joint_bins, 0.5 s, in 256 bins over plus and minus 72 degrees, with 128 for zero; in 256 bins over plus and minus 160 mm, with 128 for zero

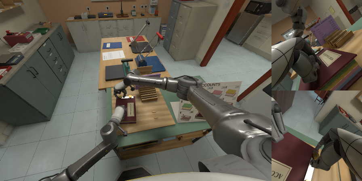R joints 59 27 -69 78 82 -47 -28, 665 18 951, 0 1 -100, 17 99 1, 20, tips 14 25 134, 16 76 135, 7 47 80, -11 43 71. L joints 8 22 -56 98 -49 -35 75, 538 -3 928, 53 -24 -81, -75 33 -58, 0, tips 22 -48 87, 21 -53 135, 7 -47 80, -11 -43 71. Torso joints 906. Base. Head -10 48. Camera 130 -12 1603, 66 -12 -74, -17 -98 0

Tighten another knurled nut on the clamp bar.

130 130 129 132 128 125 132 51 128 128 128 128 128 129 128 128 129 128 128 128 128 128 128 129 128 128 128 0 128 128 128 128 128 129 128 128 128 128 128 128 128 128 128 128 128 128
